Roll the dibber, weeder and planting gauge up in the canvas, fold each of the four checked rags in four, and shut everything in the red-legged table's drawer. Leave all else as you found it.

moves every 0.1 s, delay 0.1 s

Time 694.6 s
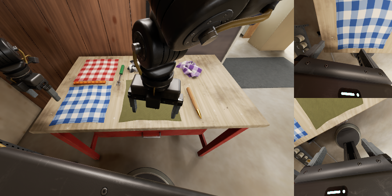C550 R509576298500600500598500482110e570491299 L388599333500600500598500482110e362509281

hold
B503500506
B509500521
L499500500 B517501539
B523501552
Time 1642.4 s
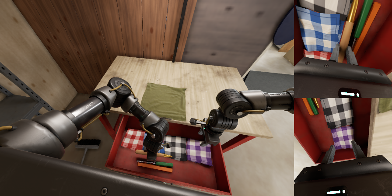C550 R576650303500600500515500599052e630556297 L511681294500600500487500401022e472585332

R500500493 L503476509
R500500492 L503476511
R499500492 L504475515e499475508
R498501492 L504475520e497474508
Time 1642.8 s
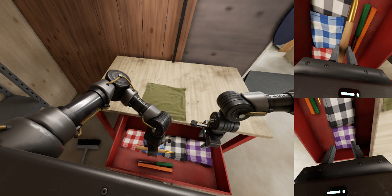C550 R576650300500600500514500599049e631557297 L512671298500600500487500401022e471576335

R497502492 L505476524501501500500e495475508
R496502491 L506476527e493475508
R496502491e495499504 L507475530501501500500e493476507
R496503491500500500497e494497505 L508475531501501499500e496469506
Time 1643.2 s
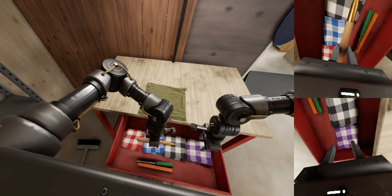C550 R574651296500600500515500599049e629558298 L514661308500600501486501401022e469566338

R495503491e494500505 L507476531501501499500
R494503490e493504505 L507477531501501500500
R491504491e492506507 L508480532502501500500
R488505492499500500500e487505510 L509483534502501500500
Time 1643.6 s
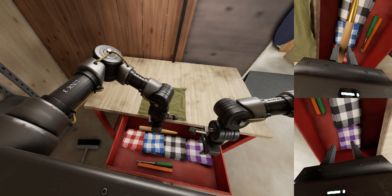C550 R572652292500600500515500599046e626559300 L517652321500600503485503401022e467555340

R483506492 L508488536502501500500
R479508492498500500500 L508492538502502499500
R475509492 L508496538502502499500
R474510493498500501500 L509497538502501500500
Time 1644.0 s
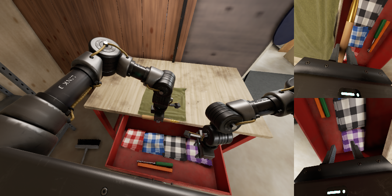C550 R565655289500600498515502599046e617563306 L521647336501600505482505402022e467551340

R472511493498500501500 L510498539503501500500
R472511494498500501497 L510499538503501499500
R470514494498499500500 L510501537503501499500
R468517494498499500500 L508502535e514499495
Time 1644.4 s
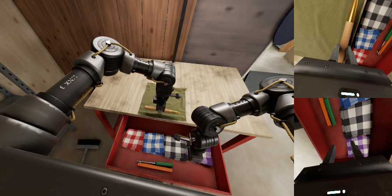C550 R553659287499600495514505599046e604569311 L525647352501600508481508402022e470551339

R465520495 L507504533502501500500
R464522496499500501500 L507504532502501500500
R465522496498499501500 L508506529502501500500
R467522497 L507506527502501500500
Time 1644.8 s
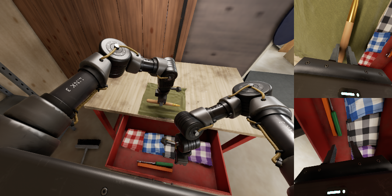C550 R539668285499600493514507599043e589579313 L528649366501599510480510403022e478553336

R472520497 L505507522502501499500
R478519497 L504508516
R485516498e485511498 L502508510501500500500
R490514499 L502508505
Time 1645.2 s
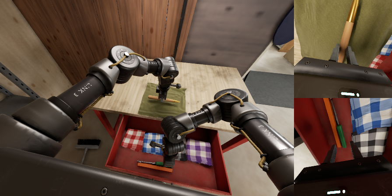C550 R528677283499600492513508599043e580586312 L530652374502599512479512403022e483558333

R492513498 L501509502
R494513498499500500500 L500509501
R494511499 L500508501
R495510499 L500506501
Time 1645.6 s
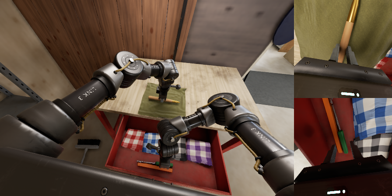C550 R525682283499600491513509599043e577590311 L530656375502599512479512403022e485561332

R496507499 L500504501
R498504499 L500503500
R499502500
L500501500
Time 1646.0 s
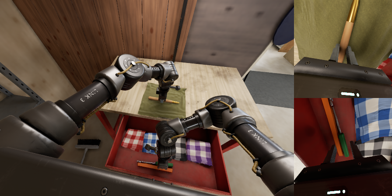C550 R524685283499600491513509599043e576592310 L530657376502599512479512403022e485562332

hold
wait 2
L500501499500500500510
L500501499500500500509
hold
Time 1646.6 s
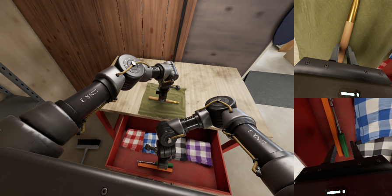C550 R524685283499600491513509599043e576592310 L531657376502599513479513403022e485562332

hold
hold
hold
hold
hold
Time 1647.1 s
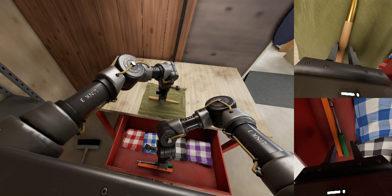C550 R524685283499600491513509599043e576592310 L530658375502599512479513403031e485562332

hold
hold
R500501500501500500500 L499497500
R500503500502500500500 L499493499
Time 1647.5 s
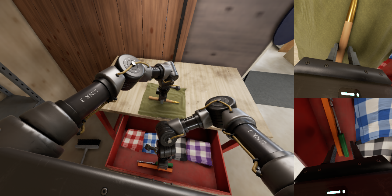C550 R524685283499600491513509599043e576592310 L530657375502599512479512403031e485562332

R499506501503500500500 L499487499
R499508501503500500504 L499483498
R499508501504500499500 L496483496
R500508501504500499500 L492484495499500500503
